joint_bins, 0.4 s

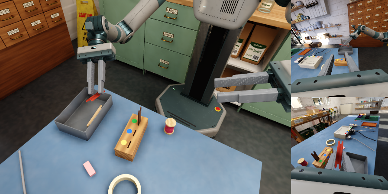R joints 36 27 -20 99 -127 63 2, 777 -170 163, 68 56 -48, 52 -83 -22, 24. L joints 43 45 -23 104 99 -60 145, 675 185 296, 40 -86 -31, -91 -41 -5, 46. Torso joints 655. Camera 1049 198 587, -59 -37 -72, -56 82 5

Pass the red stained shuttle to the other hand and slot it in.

122 120 135 115 192 107 65 0 157 121 111 120 125 103 139 91 128
